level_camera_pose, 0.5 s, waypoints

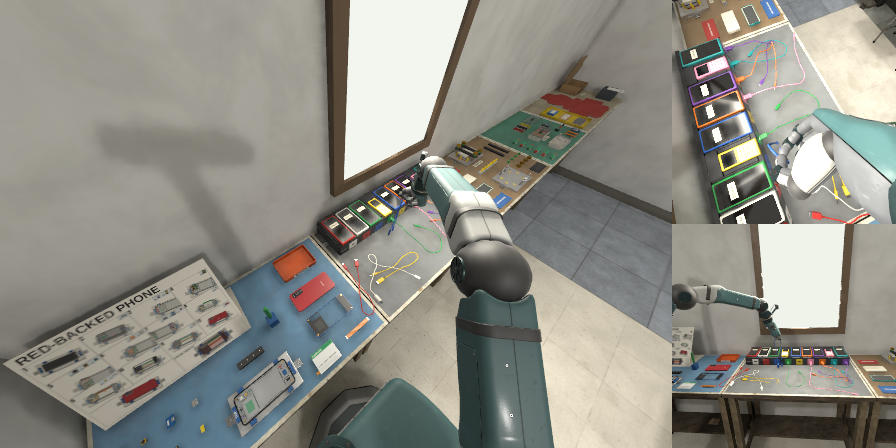R 249 589 615, -52 68 52, 74 66 -13, 0, tips 18 38 107, 20 50 107, 7 45 63. Base. Head 52 50. Camera 825, 0 77 64, 100 0 0
R562647404448568552574566487000t500500500i500500500m500500500 B500500500 E500500

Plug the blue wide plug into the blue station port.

R562647404448568552574566487001t502515491i502488491
